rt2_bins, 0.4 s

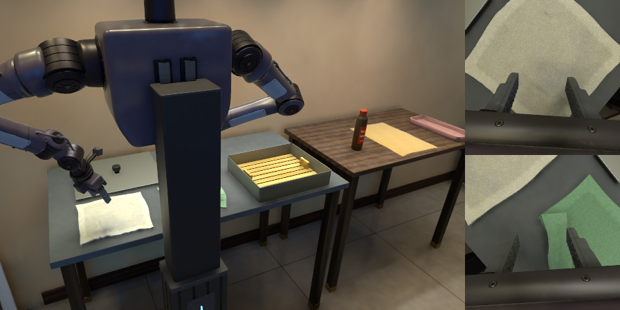R 316 -83 937, 26 31 -91, 81 -58 3, 60. L 320 184 937, 25 -32 -92, -83 -55 -4, 60. Base. Camera -815 239 1630, 80 -40 -45, -44 -90 2

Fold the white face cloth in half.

0 140 166 126 123 132 183 116 141 161 126 131 134 74 116 128 128 128
